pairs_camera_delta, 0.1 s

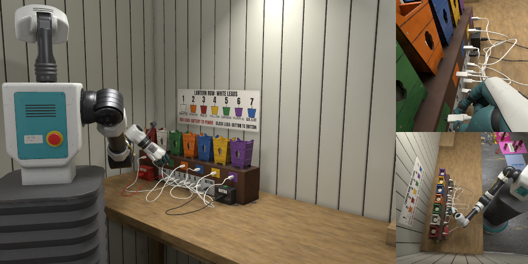R -158 155 1775, 38 65 66, 66 31 -69, 0, tips 13 37 123, 20 57 126, 7 45 63, -10 43 56, -22 42 51. Base. Camera 530, 0 -99 -14

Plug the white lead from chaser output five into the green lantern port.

position x=+2 y=-1 z=+4 rotation rx=+0.2 ry=-0.1 rz=+0.0 thumb thumb_x=+5 thumb_y=+22 thumb_z=-9 index index_x=+1 index_y=-26 index_z=-12 middle middle_x=+0 middle_y=+0 middle_z=+1 ring ring_x=+0 ring_y=+0 ring_z=+0 little little_x=+0 little_y=+0 little_z=+0 | base forward=+0 left=+0 turn_left=+0.0
